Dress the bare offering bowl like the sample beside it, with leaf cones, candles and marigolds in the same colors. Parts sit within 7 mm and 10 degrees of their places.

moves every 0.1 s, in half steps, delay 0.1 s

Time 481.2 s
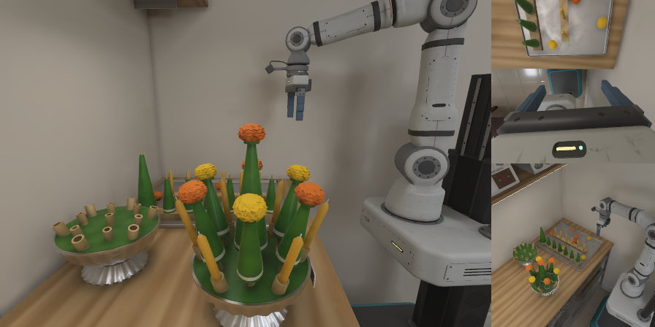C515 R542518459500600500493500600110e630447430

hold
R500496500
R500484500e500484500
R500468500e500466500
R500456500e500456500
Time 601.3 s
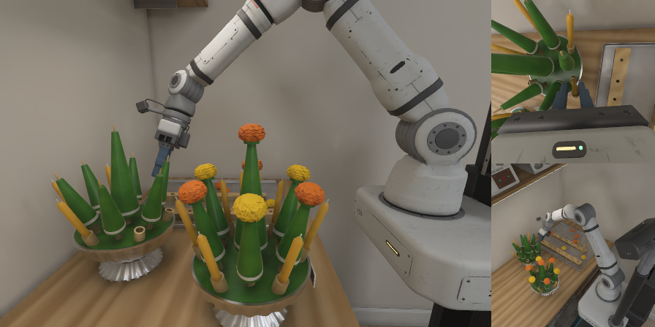C515 R448548393472590466483530594025e540442398

hold
hold
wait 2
R504478508
R511458520503500499500
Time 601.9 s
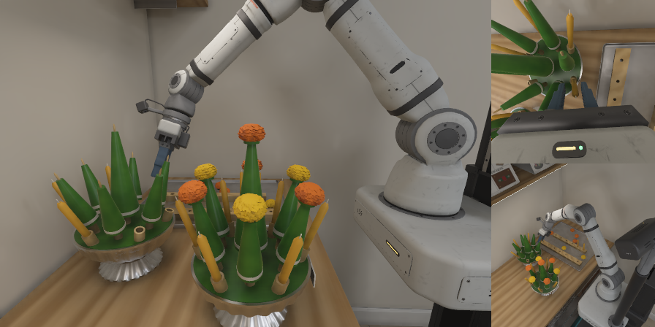C515 R448548393472590466483531594030e540443398

R527450542506504495500
R544460560507508492500
R557478572507512490500
R566496577510512486500
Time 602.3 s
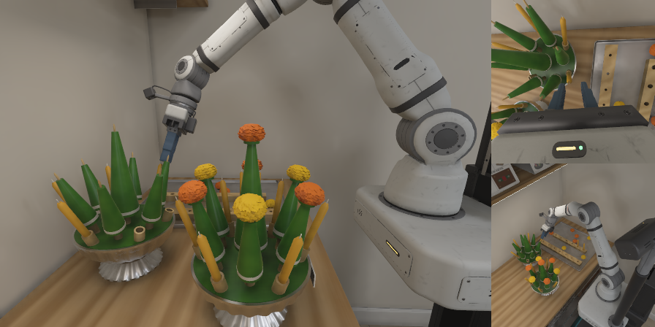C515 R453539402474592469486528595030e546438399

R570510578513514485500
R570516578513514485500
R572518579513514485500
R572518579514514483500
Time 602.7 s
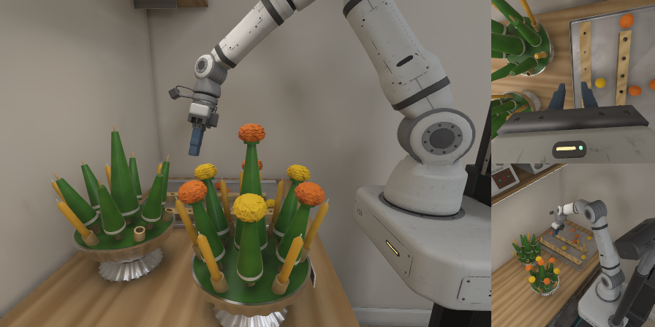C515 R468540418480596479498521598030e553434403

R572520579514516483500
R571520576515516486500
R571522576515514486500
R569524576514514483500
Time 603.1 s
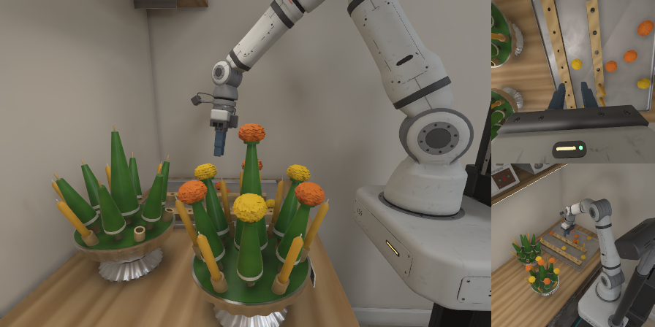C515 R483544435489599490511511599030e558433407

R563536568511514485500
R552548556510510488500
R532548533506506494500
R511540512
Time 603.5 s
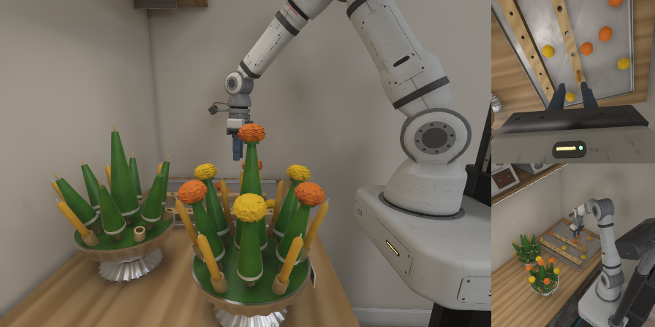C515 R496552450499600499521501598030e558434412

R501524503
hold
hold
hold
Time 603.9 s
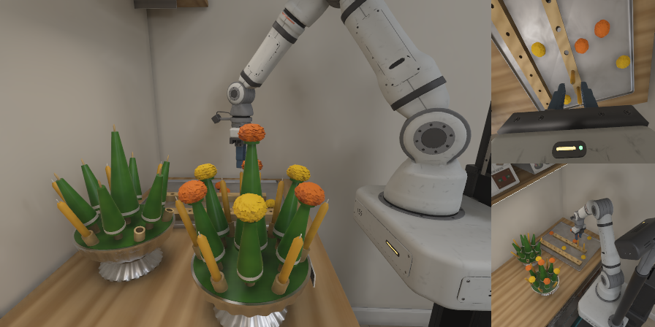C515 R498557451500600500522500598030e556436414

hold
R501516498500500500492
R501534498
R501546498
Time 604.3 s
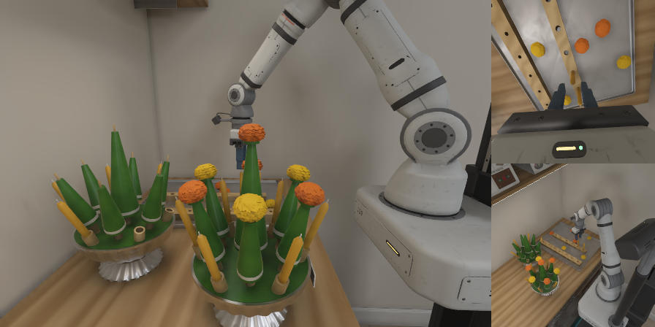C515 R498560451500600500522500598026e556436415

R500546500502500501500
R500538500
R500526500
R500514500
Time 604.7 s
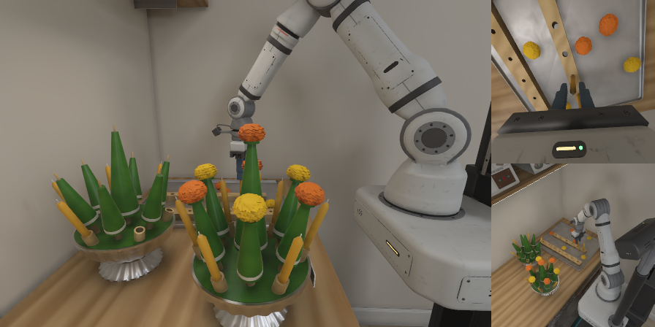C515 R498569451500600501522499598022e551440417

hold
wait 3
R501498498500500500488
hold
R500500500
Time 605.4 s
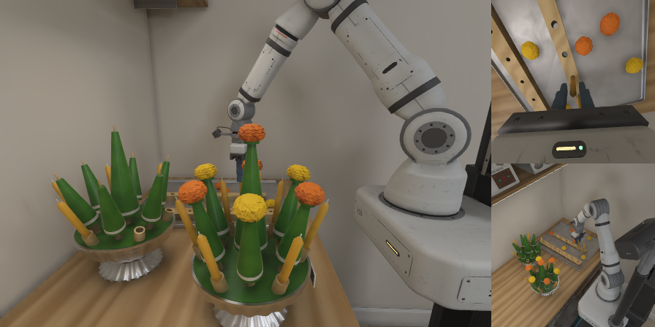C515 R498570451500600501522499598022e550441418

hold
hold
hold
R502486501
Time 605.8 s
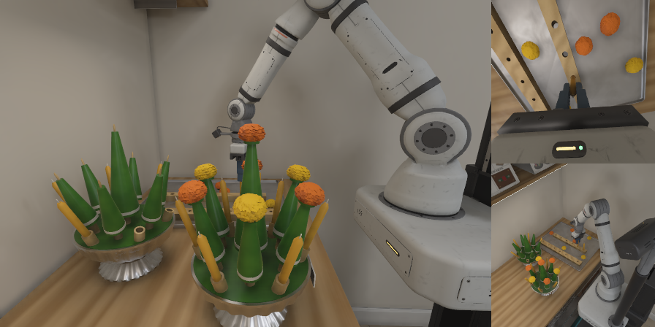C515 R498570451500600501522499598011e550441418

R502462501
R497436489
R492418470502500501500
R485416447503498503500
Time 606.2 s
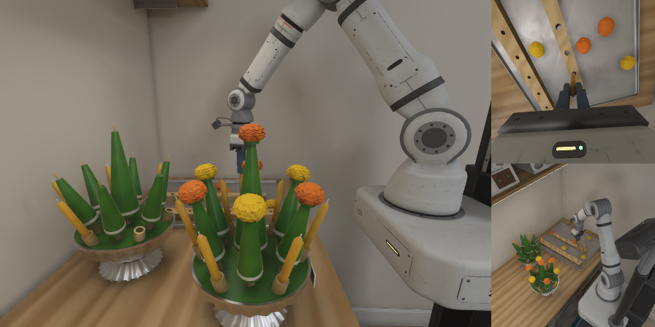C515 R498560449499600501522499598011e554437415

R480426429505498504500
R477436418505498504500
R475442413505498504500
R473446410505498506500
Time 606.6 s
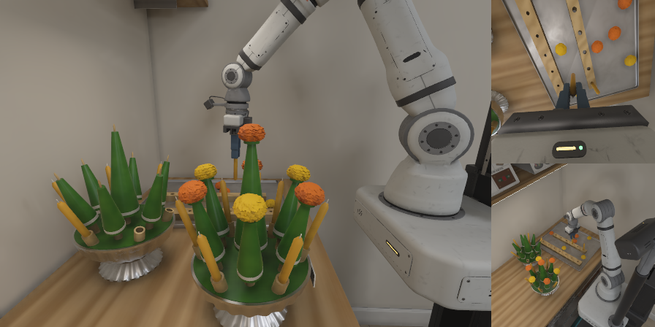C515 R493544434497600505521496598011e562429403

R474448408506498506500
R474448408507500504500
R474450408505498504500
R474452408505498506500
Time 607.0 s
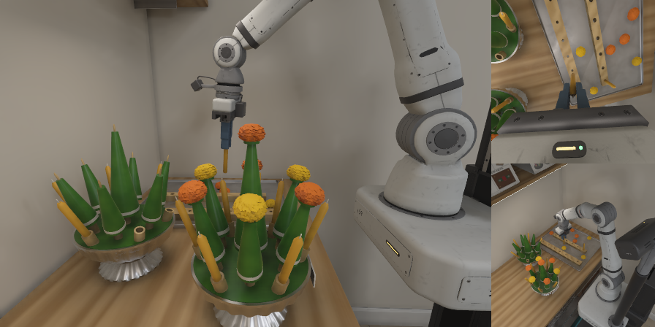C515 R488533414493599510520491598011e569425393

R472450408505498506500
R473452406505498506500
R473454406505498506500
R473456406506498506500
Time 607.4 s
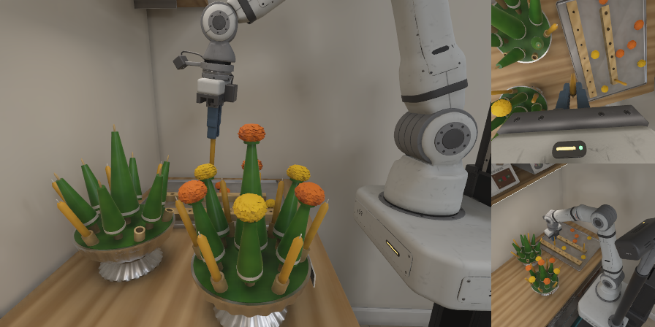C515 R482523394488598514519488597011e572424385

R473458404507498504500
R472462401507498504500
R472464401505498506500
R472470401505498506500
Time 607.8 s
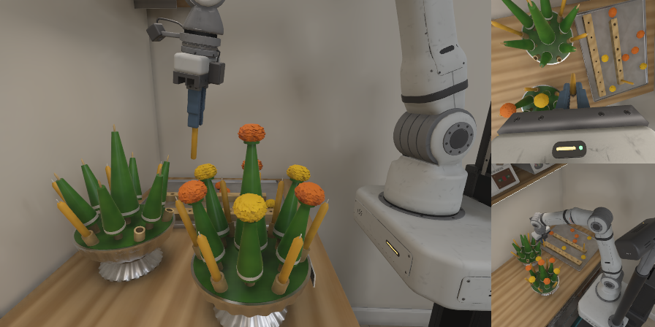C515 R476514372485597520518483597011e571424379

R470476401506498506500
R466496401506498506500
R464520407506498506500
R461550429505498504500
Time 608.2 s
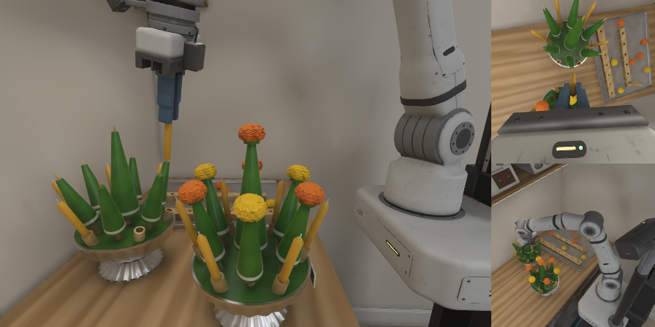C515 R470510354481595523518480596011e566427371

R460578458503498503500
R462596488503498503500
R469598507
R476584516
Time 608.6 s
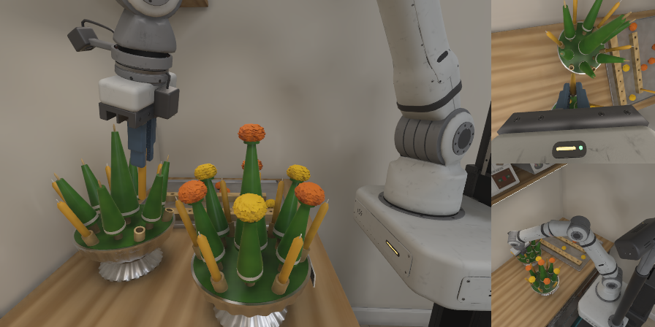C515 R461528344478594527517476596011e554434363

R485562516
R493536510
R497514503
hold
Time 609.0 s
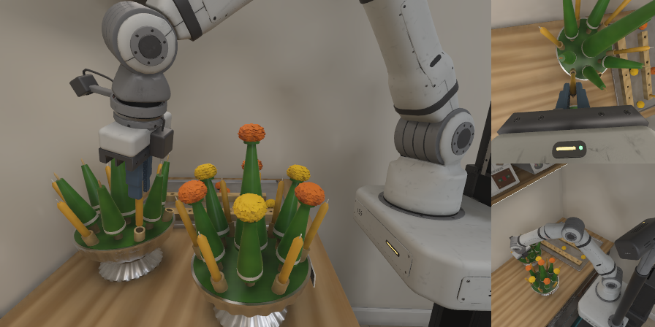C515 R458540346478594527517477596011e547439362

hold
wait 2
R499508504
R498516508497500501500
R496522507
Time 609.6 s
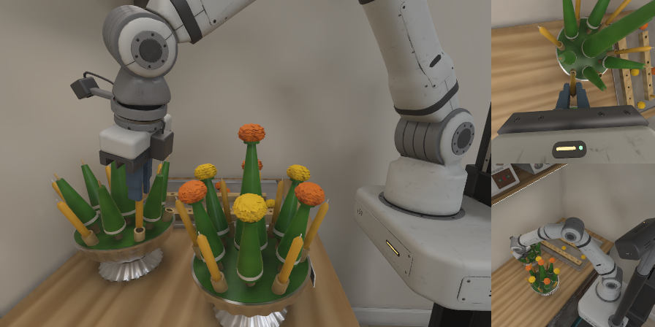C515 R458541347477594527517477596011e546439362

R496522505
R494522505
R494520506
R496516505
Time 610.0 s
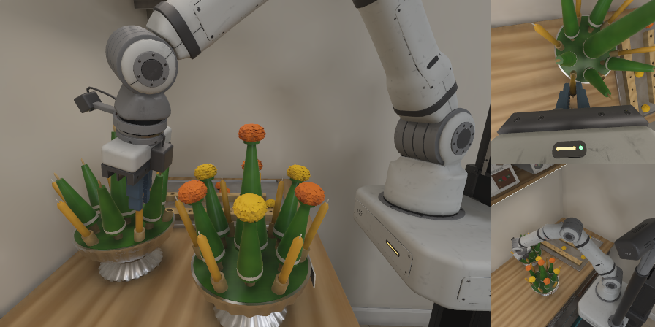C515 R457546348477594526517478596011e544441362

R497512503
hold
hold
R499502502500500500518
hold
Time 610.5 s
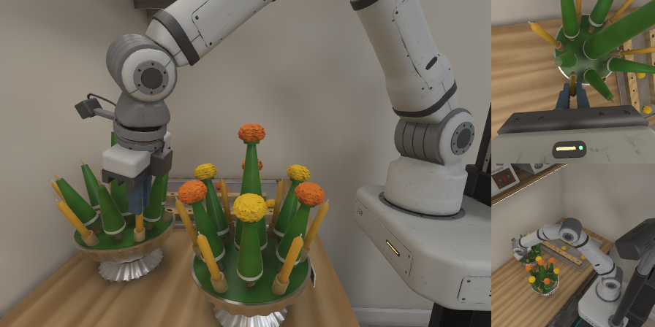C515 R456547348477594526517478596011e543442362

hold
hold
hold
hold
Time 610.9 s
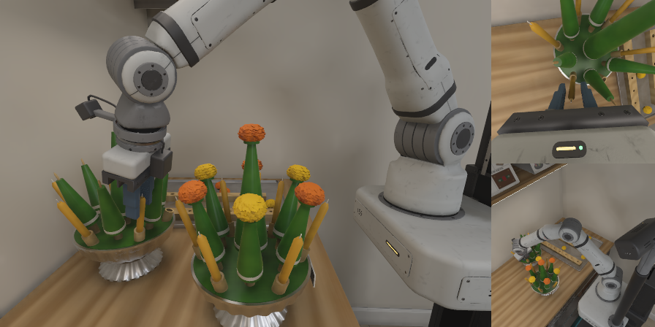C515 R456548349477594526517478596029e543442362

hold
hold
R507478492
R515452484
R526428477
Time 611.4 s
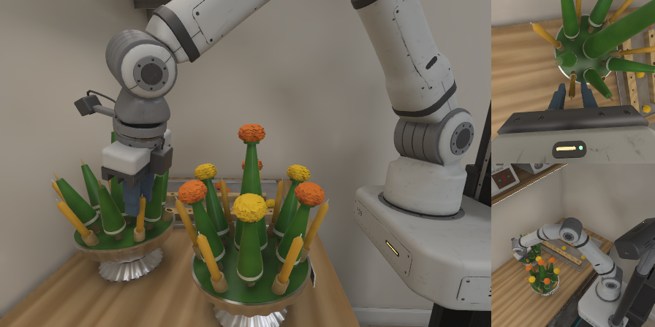C515 R457545347477594526517478596030e544441362

R533416481
R542428513497502497500
R554450550494502494500
R556480578492504491500
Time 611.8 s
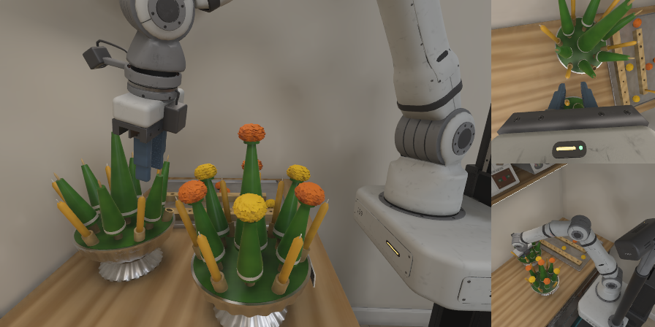C515 R465529347478594524517479596030e554434364

R550502589492504491500
R544514593494504492500
R544518595494504492500
R544520595492504491500
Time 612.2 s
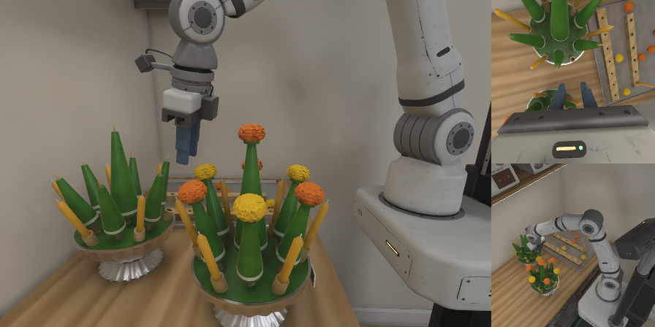C515 R476530367484597520519484597030e563428374

R542520595492504491500
R542520595494504492500
R544520595494504492500
R544520595494504492500
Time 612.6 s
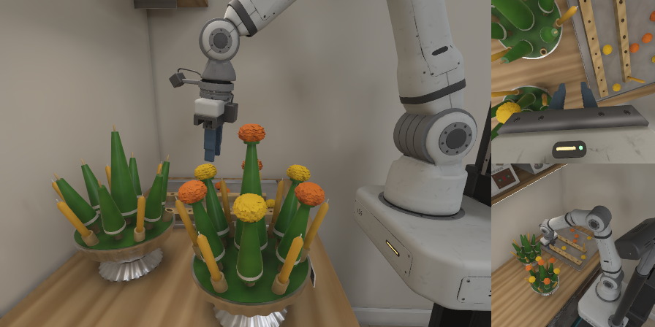C515 R485534387491599514521488597030e568425382

R542520595494504494500
R542522595494504494500
R544520595494504492500
R542520595494504492500
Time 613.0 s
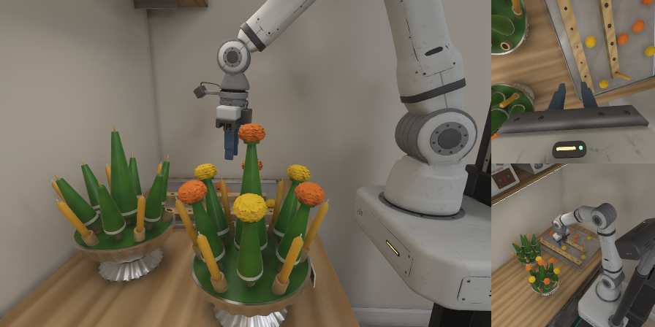C515 R494539408496600509523492597030e570425389

R542520595494504492500
R544520595494506492500
R544520595494506492500
R543522593494504492500
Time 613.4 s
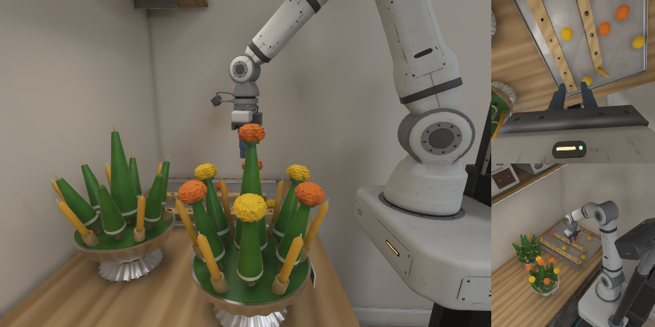C515 R503543429502600504526496596030e569426397

R541526592494504492500
R537536585494504492500
R530548572495502494500
R518548543
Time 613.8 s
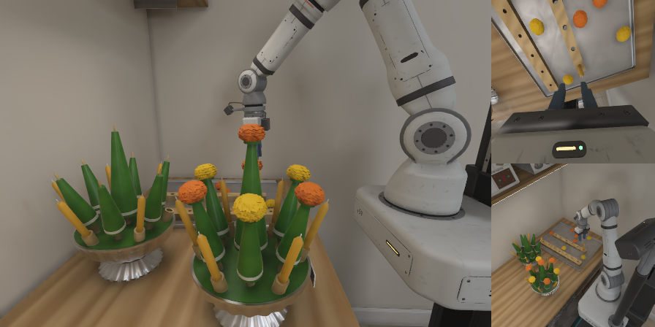C515 R511550448507600498529500596030e566429408

R508542515
R502524501
hold
hold
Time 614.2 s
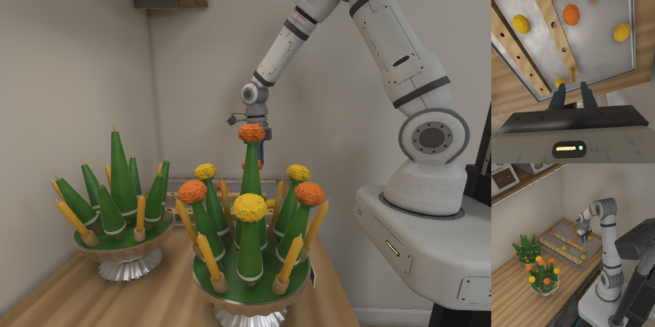C515 R513557451508600498529500596030e562433414

hold
hold
R498518499498500499492
R499536497
R498546499
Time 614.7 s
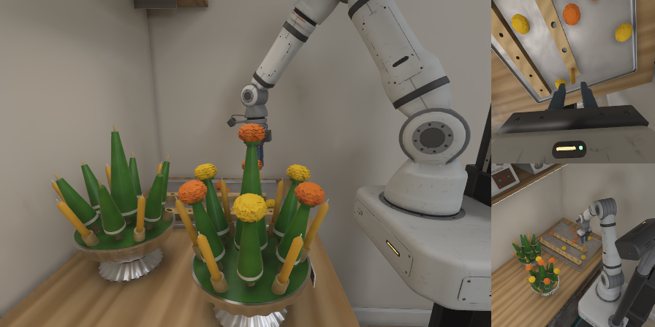C515 R513560451508600497529500596027e561433415

R500546500
R500536500
R500526500
R501514498
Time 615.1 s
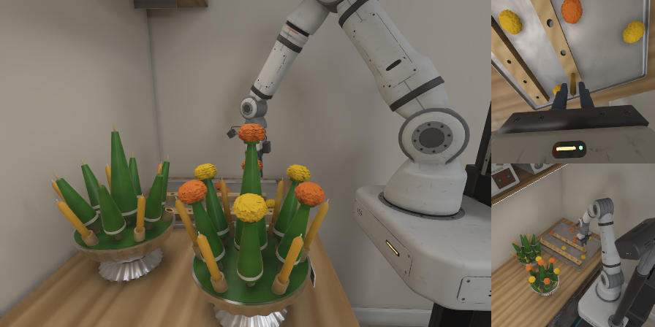C515 R513568451508600497529501596022e556437418

hold
hold
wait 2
R500500500501502498489
hold
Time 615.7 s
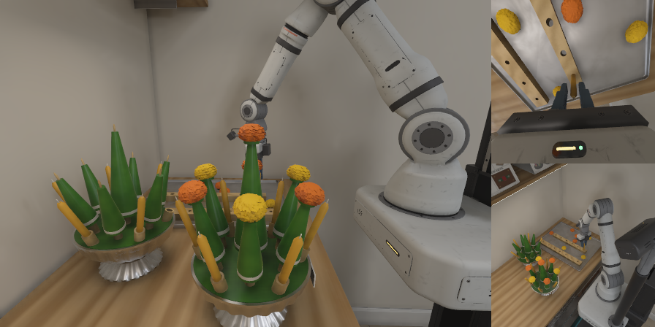C515 R513570451508600497529500596022e555438419

R500500500500500500500
hold
R502484501
R500460500
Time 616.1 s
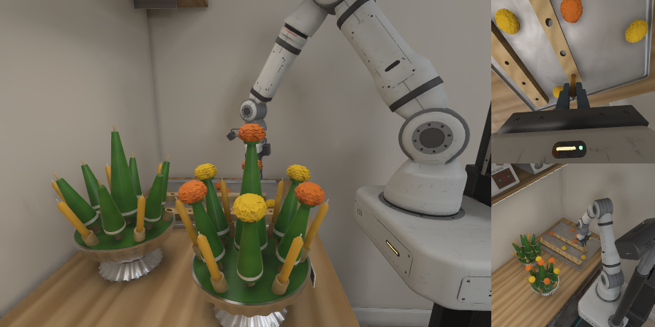C515 R513570451509600497529500596012e555438419

R493438487501498503500
R482424465501494504500
R468428442500492506500
R457444424499490510500
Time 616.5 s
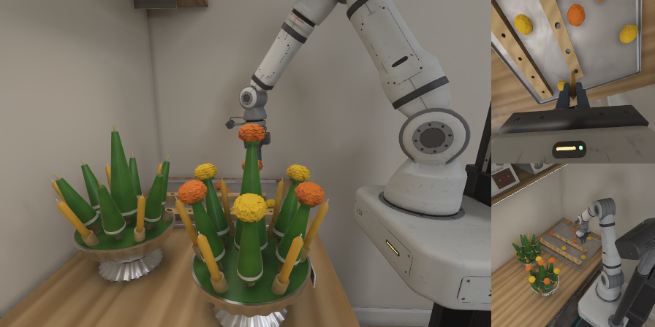C515 R511558448507600498527500596012e561433412

R452458412498488512500
R447466406498486512500
R446470404500486513500
R446472404500486515500
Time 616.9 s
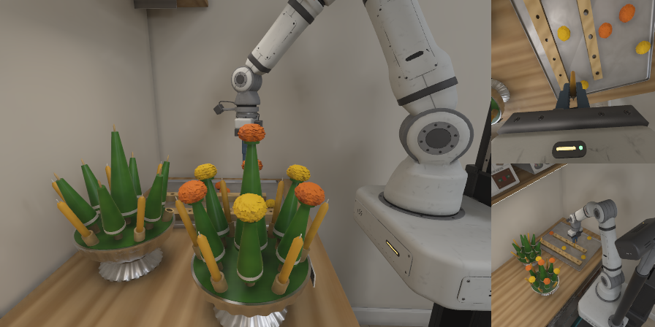C515 R501548430499600498519502598012e566428401

R448472404498486514500
R447472406498486512500
R445470406498486512500
R446470404498486514500
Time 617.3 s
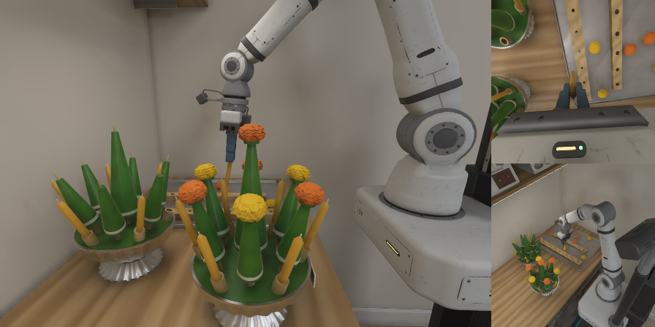C515 R490542409490599498508503600012e567426393

R448472404498488514500
R445474406500488515500
R443484407500486513500
R442496411498486512500
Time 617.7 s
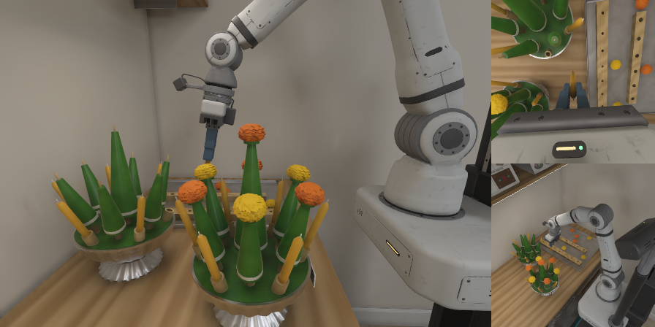C515 R479535388481598496498504600012e567426386

R452514433497490510500
R466530467
R482530490
R492516498
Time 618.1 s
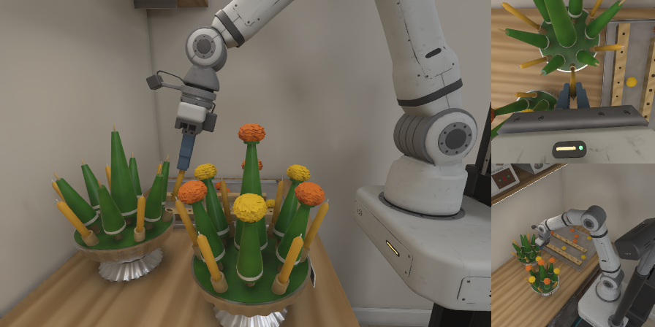C515 R469538374475597494491504600011e560428382

R500504500
R502500501
hold
hold
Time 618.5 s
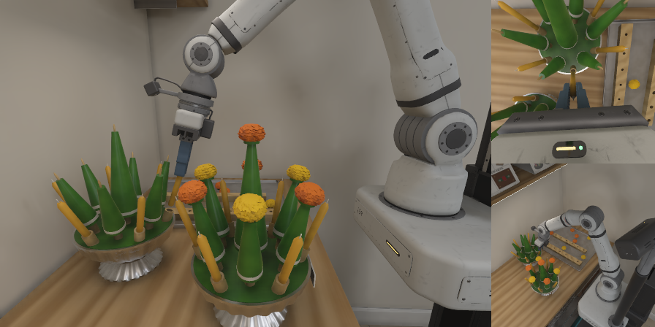C515 R468540374475597494491504599011e559429382

R498508499502500501500
R496516499
R494522498
R492522500
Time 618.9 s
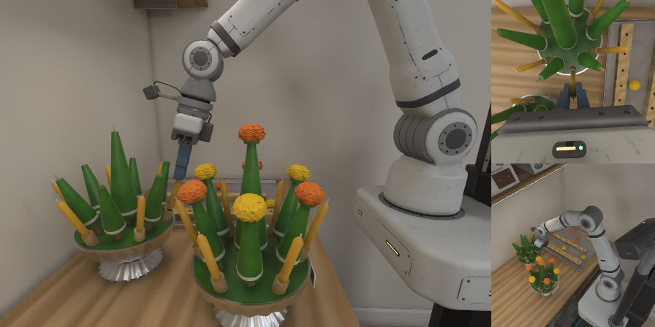C515 R467542374475597494491503600011e557430382

R492520500
R492520500
R494516498
R496510499
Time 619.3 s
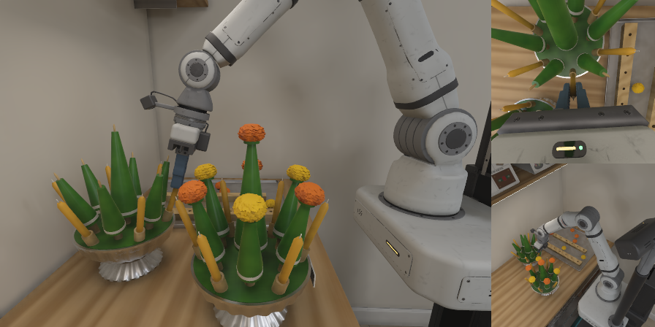C515 R466547374475597494491503600012e554432382

R498506499
hold
hold
R500502500501500498518
hold
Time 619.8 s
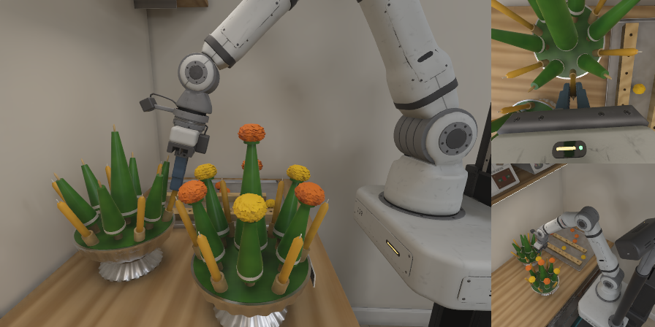C515 R465547373475597494491503600012e553432381

hold
R500502500
hold
hold
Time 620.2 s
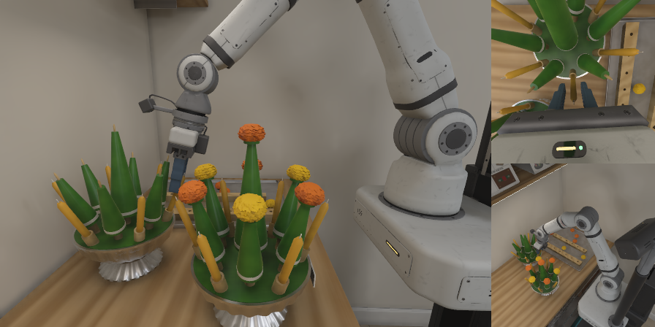C515 R465548373475597495491503600030e552433381

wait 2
R510476501
R522452505
R532432518499504502500
R533430535501510503500
